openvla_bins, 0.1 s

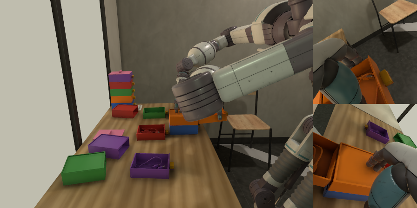R 156 14 1210, 4 96 29, -37 28 -89, 119, tips 22 -19 149, 30 135 151, 6 135 151. L 333 48 1142, 12 95 28, -6 29 -96, 111, tips 22 14 152, 30 -118 155, 6 -117 155. Base. Camera 509, -3 -95 -31

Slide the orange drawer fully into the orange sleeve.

128 128 128 128 128 128 255 128 128 128 128 128 128 128 128 128 127 128 127 128 128 128 207 128 128 128 128 128 128 128 128 128 128 128 128
